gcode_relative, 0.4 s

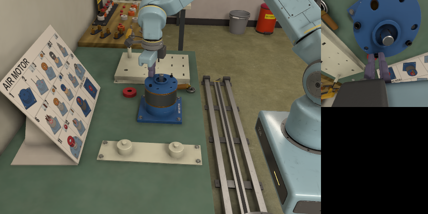R 526 -229 113, 0 0 -100, 24 97 0, 9. Base. Camera 463 624 574, 3 -81 -58, -100 -5 2

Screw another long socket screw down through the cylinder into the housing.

G91 G1 X-2.0 Y1.2 Z0.0 A0.0 B0.0 C-12.9 S0.2
